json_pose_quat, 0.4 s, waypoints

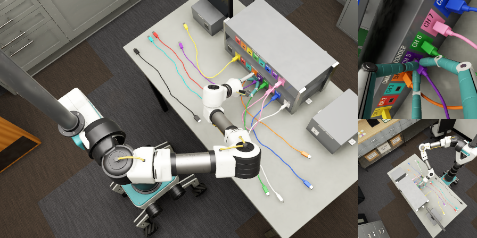R 689 -124 53, 82 -1 -58, -58 1 -82, 5, tips 0 -3 196, 11 5 199, -11 5 198. Base. Camera 144 -611 1428, 11 38 -92, 79 -60 -15
{"arm": {"position": [0.689, -0.124, 0.053], "rotation": [0.324, -0.623, 0.633, -0.327], "gripper": 0.005, "thumb": [0.000, -0.003, 0.196], "index": [0.011, 0.005, 0.199], "middle": [-0.011, 0.005, 0.198]}, "base": [0.000, 0.000, 0.000]}

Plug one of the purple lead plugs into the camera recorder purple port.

{"arm": {"position": [0.699, -0.125, 0.054], "rotation": [0.325, -0.621, 0.632, -0.329], "gripper": 0.018, "thumb": [0.000, 0.010, 0.190], "index": [-0.017, -0.009, 0.186], "middle": [0.015, -0.009, 0.186]}}
